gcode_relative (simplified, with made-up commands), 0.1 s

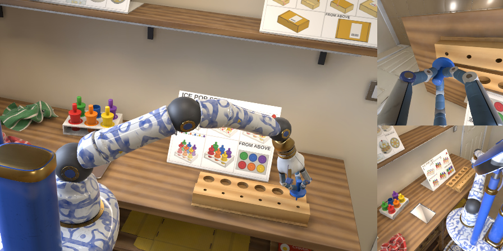R 386 -649 146, 21 -41 -89, 53 81 -25, 15, tips 0 -15 145, 12 7 145, -15 8 145. Base. Camera -798 -487 957, 86 17 -48, 23 -97 8

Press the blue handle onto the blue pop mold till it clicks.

G91 G1 X0.0 Y0.0 Z0.0 A0.0 B0.0 C0.0 S0.3
M100 (base) 0.0 14.3 0.0
